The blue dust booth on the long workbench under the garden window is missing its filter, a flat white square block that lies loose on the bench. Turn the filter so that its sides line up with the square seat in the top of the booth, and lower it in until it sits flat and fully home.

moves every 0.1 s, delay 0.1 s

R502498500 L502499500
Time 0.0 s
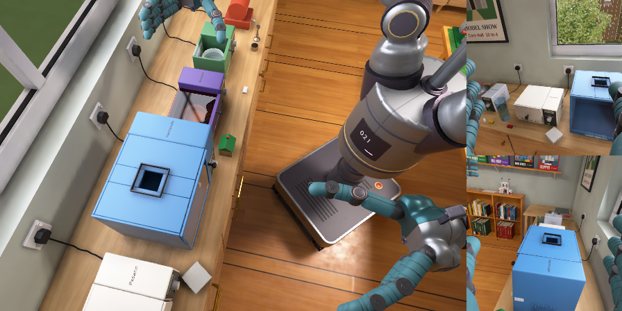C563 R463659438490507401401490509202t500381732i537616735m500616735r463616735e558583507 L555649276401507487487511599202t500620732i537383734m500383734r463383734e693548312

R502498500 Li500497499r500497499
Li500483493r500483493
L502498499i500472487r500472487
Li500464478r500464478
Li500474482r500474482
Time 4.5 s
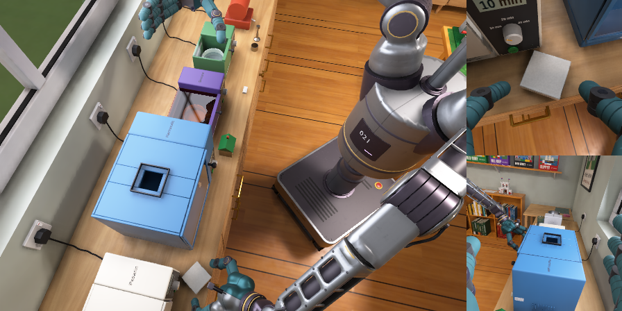C563 R463659439490507401401490509202t500381732i537616735m500616735r463616735e558583507 L481778261440575527542501591109t500570732i537335706m500433735r463335706e599644296

hold
L502497499
hold
hold
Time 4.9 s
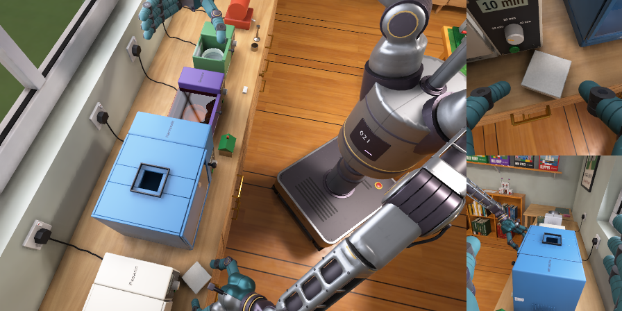C563 R463659438490507401401490509202t500381732i537616735m500616735r463616735e558583507 L481777260440575527542501591109t500570732i537335706m500433735r463335706e599643296

L497504506
L492509512500501501500
L489514513
L490515508
L493513504
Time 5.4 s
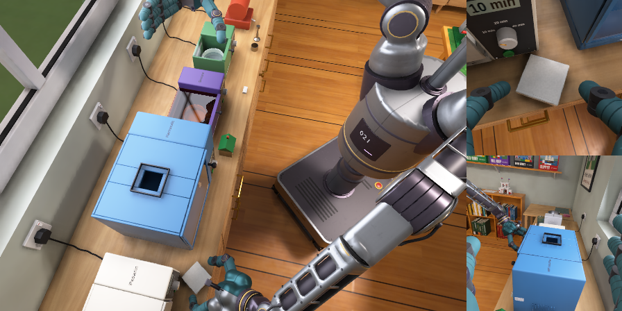C563 R463659438490507401401490509202t500381732i537616735m500616735r463616735e558583507 L478780264440575528543501590109t500570732i537335706m500433735r463335706e597647298

L496510503
L499504501
hold
hold
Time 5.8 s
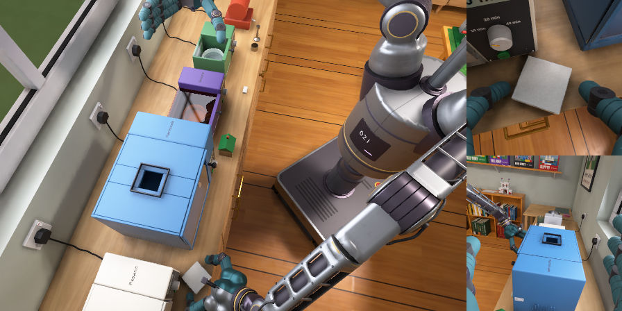C563 R463659438490507401401490509202t500381732i537616735m500616735r463616735e558583507 L475785265440575528543501590109t500570732i537335706m500433735r463335706e596654299

hold
hold
L501498500
L501498501
hold
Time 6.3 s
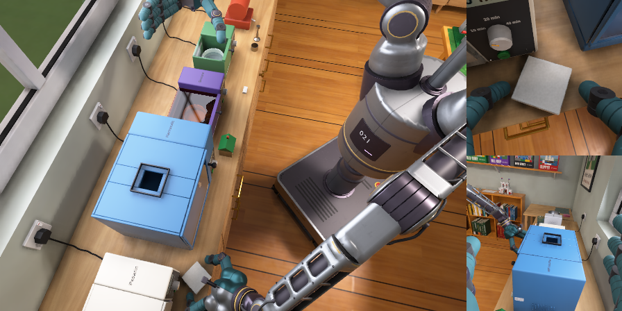C563 R463659438490507401401490509202t500381732i537616735m500616735r463616735e558583507 L475785265439575527543502590109t500570732i537335706m500433735r463335706e596653299

hold
L502498500
hold
Lt500479500m500513500
hold
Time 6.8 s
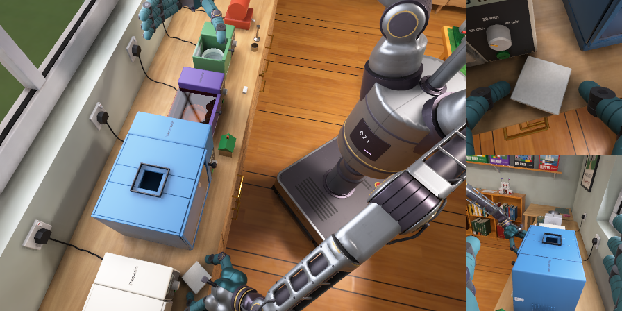C563 R463659438490507401401490509202t500381732i537616735m500616735r463616735e558583507 L475785265439575527543502590108t500570732i537335706m500433735r463335706e596653299

Lm500513500
Lm500511500
Lt500493499m500512500
Lt500489499
Lt500486497
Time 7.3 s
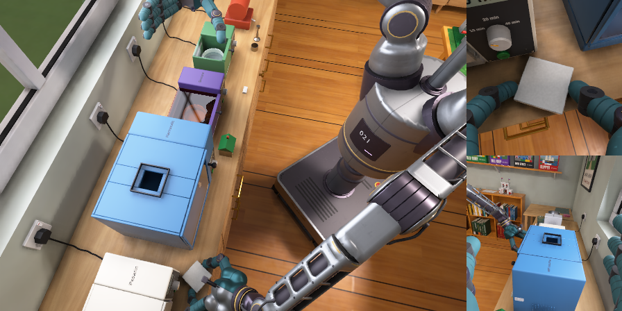C563 R463659438490507401401490509202t500381732i537616735m500616735r463616735e558583507 L475785265439575527543502590079t500553733i537335706m500446736r463335706e596653299

Lt500483497
Lt500482496
Lt500482496
hold
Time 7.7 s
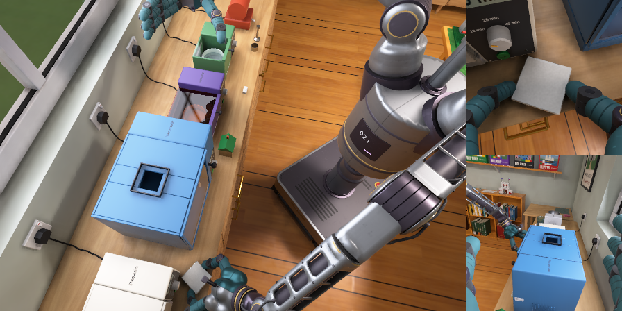C563 R463659438490507401401490509202t500381732i537616735m500616735r463616735e558583507 L475785265439575527543502590078t500548732i537335706m500441736r463335706e596653299

hold
L504491502500499500500
L507481505500497500500e501476498
L510468508500495500500
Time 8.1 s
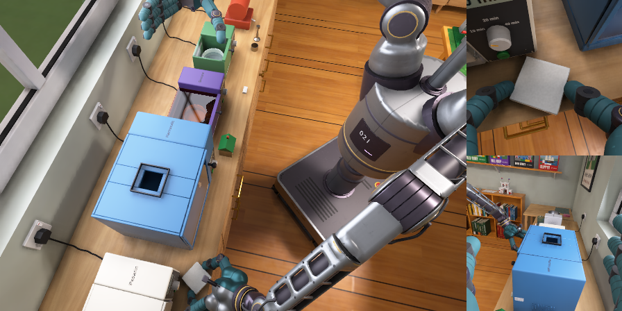C563 R463659438490507401401490509202t500381732i537616735m500616735r463616735e558583507 L476784266439574526542502591078t500546731i537335706m500439737r463335706e596651299

L513459510500494499500
L514451513501493499500
L514447516501491499500
L514446516501490499500e513439512
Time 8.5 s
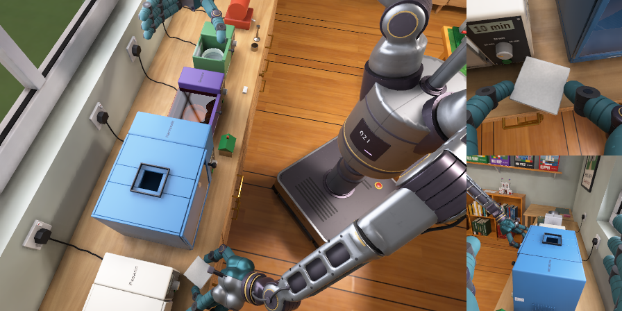C563 R463659439490507401401490509202t500381732i537616735m500616735r463616735e558583507 L480768270435574519531503595078t500546731i537335706m500439737r463335706e600628299

L513446517501490499500e514443514
L513447516501490498500e515447517
L511446519502489499500e515450521
L510446520502489499500e515453523
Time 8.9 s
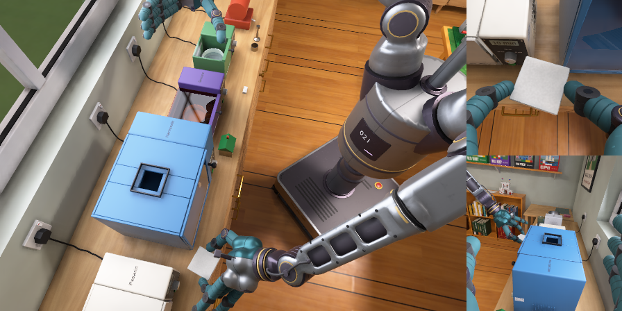C563 R463659438491507401401490509202t500381732i537616735m500616735r463616735e558583507 L485747277434574507514503599078t500546731i537335706m500439737r463335706e608601302

L509447521501490499500e516456524
L508448523501490500500e516459525
L507450525501491500500
L506450528500492500500
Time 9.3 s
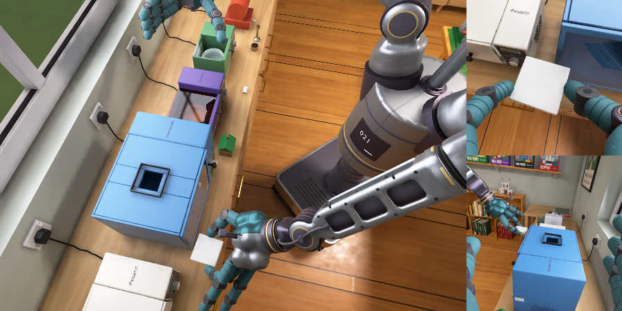C563 R463659438491507401401490509202t500381732i537616735m500616735r463616735e558583507 L489726285433574497497502600078t500546731i537335706m500439737r463335706e618581310

L505452531500493499500
L505456536500496499500
L502458536e522482501
L499464541e516486503
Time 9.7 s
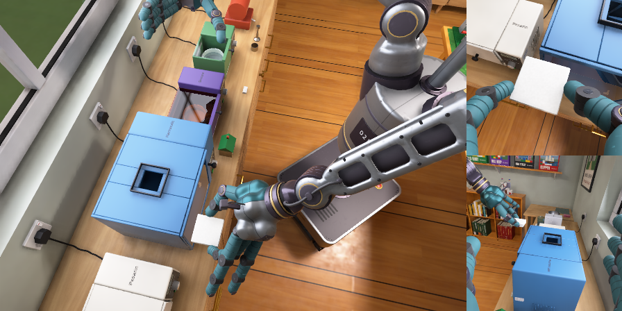C563 R463659439490507401401490509202t500381732i537616735m500616735r463616735e558583507 L490706298434575491488502599078t500546731i537335706m500439737r463335706e626566322

L494467548e510490507
L485471552e499495513
L477483547e486504512
L467493543e475512513
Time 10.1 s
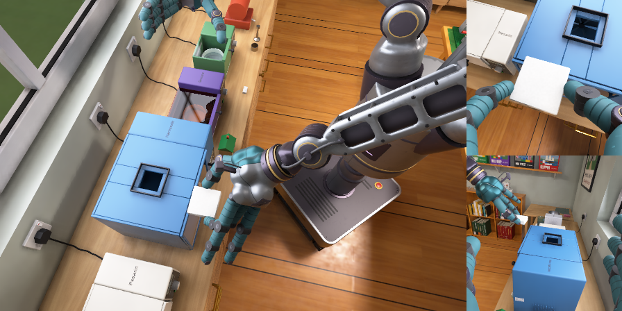C563 R463659439490507401401490509202t500381732i537616735m500616735r463616735e558583507 L486695316434575491489502599078t500545731i537335706m500439737r463335706e630560328

L462500537e469518513
L460505533e466523512
L460506528500500502500e465525512
L464507522e467525510
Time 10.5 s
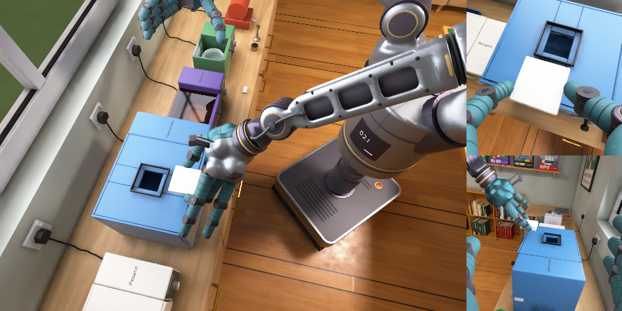C563 R463659438490507401401490509202t500381732i537616735m500616735r463616735e558583507 L470696331436576491489502599078t500545731i537335706m500439737r463335706e620566332

L468506516e471524510
L474505511e476521509
R502498499 L480504508e481517508
L489501504e488510507
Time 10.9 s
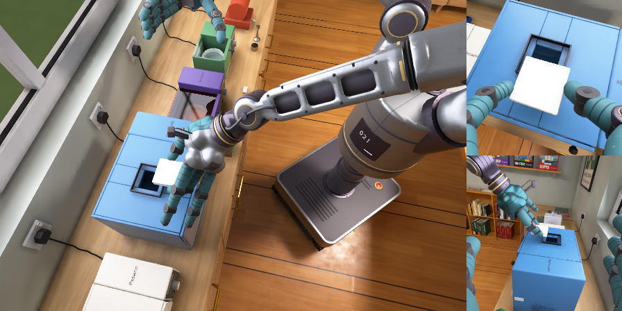C563 R463659439490507401401490509202t500381732i537616735m500616735r463616735e558582507 L457700337436576491489502599078t500545731i537335706m500439737r463335706e609575334

Le494505505
hold
hold
hold
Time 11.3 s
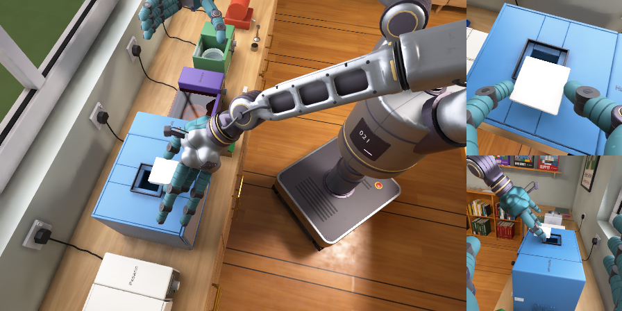C563 R463659438490507401401490509202t500381732i537616735m500616735r463616735e558582507 L455700338434575491489502599078t500545731i537335706m500439737r463335706e607577336

hold
hold
hold
L502498499
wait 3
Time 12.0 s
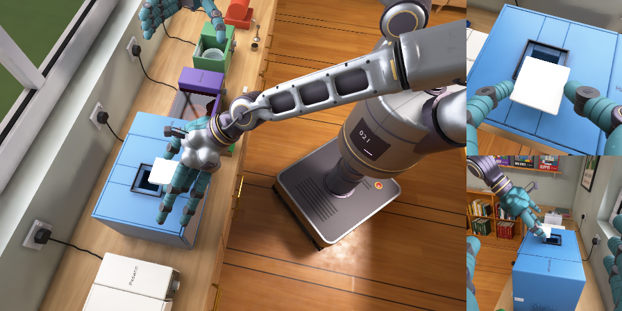C563 R463659438490507401401490509202t500381732i537616735m500616735r463616735e558583507 L455700338434575491489502599078t500545731i537335706m500439737r463335706e607576336

L492499498
L482500497
L474502496
L474504496
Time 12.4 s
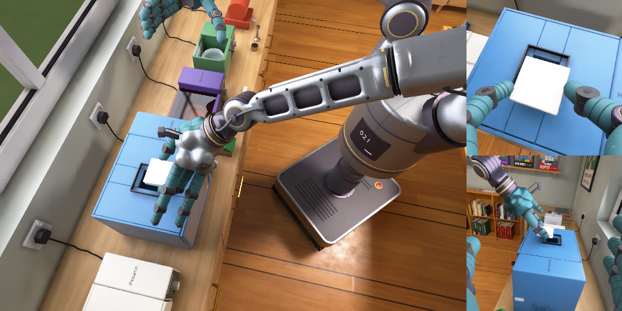C563 R463659438490507401401490509202t500381732i537616735m500616735r463616735e558582507 L450701337435575491489502599078t500545731i537335706m500439737r463335706e605580334

L479507496
L486510497
L493512498
L498511499
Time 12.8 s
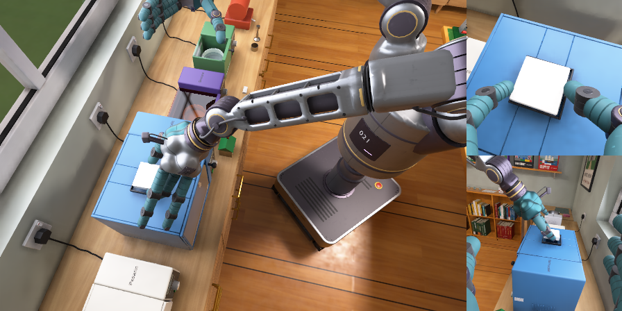C563 R463659438490507401401490509202t500381732i537616735m500616735r463616735e558582507 L442705336435576491489502599078t500545731i537335706m500439737r463335706e598590332

L501508500
L502505500
hold
hold
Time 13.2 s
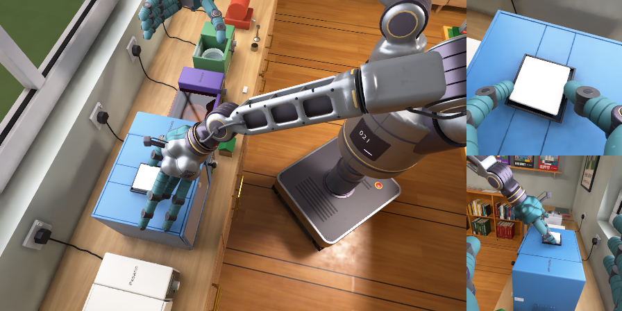C563 R463659438490507401401490509202t500381732i537616735m500616735r463616735e558582507 L441709336434575491489502599078t500545731i537335706m500439737r463335706e597591333

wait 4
L502498500
hold
hold
Lt500516500m500484500
Lt500520500
Lt500521500m500483500
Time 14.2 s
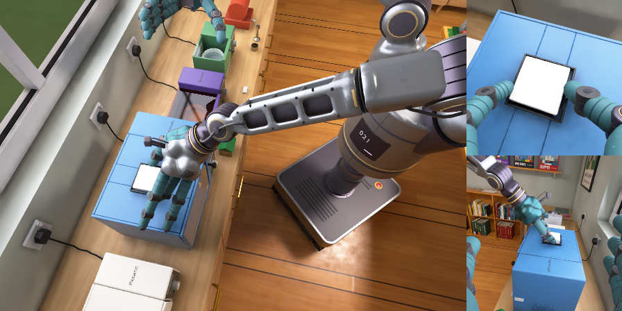C563 R463659438490507401401490509202t500381732i537616735m500616735r463616735e558582507 L441709336434575491489502599081t500547731i537335706m500437737r463335706e597591334

Lt500509500m500495499
Lt500499500m500502498
Lt500495500m500504498
Lm500503499
